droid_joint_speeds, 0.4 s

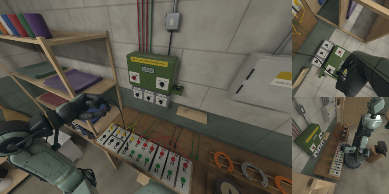R joints 5 39 135 -94 -98 -77, 358 -273 542, -73 -66 -17, 67 -74 0, 0, tips 22 46 129, 24 70 132, 8 54 76, -13 52 68. Torso joints 646. Base. Head -62 38. Camera 71 -76 839, 37 -70 -62, -88 -47 0

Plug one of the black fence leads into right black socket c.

[0.00, 0.00, 0.00, 0.00, 0.00, 0.00, 1.00, 0.000, 0.000, 0.000, 0.000, 0.000, 0.000, 0.000, 0.000, 0.000, 0.000, 0.000, 0.000, 0.000, 0.000, 0.000, 0.000, 0.00, 0.00]
